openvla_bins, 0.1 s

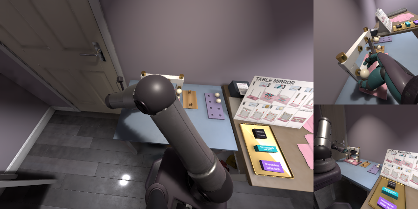R -85 -108 735, 7 -42 90, 100 8 -4, 51, tips 15 14 124, 24 79 125, 6 80 126, -10 41 63, -22 40 57. Base. Camera 744, 0 -53 -85

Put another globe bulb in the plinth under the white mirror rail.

130 133 118 126 127 126 124 128 132 128 128 127 128 127 127 128 128 127 130 128 128 128 128 128 128
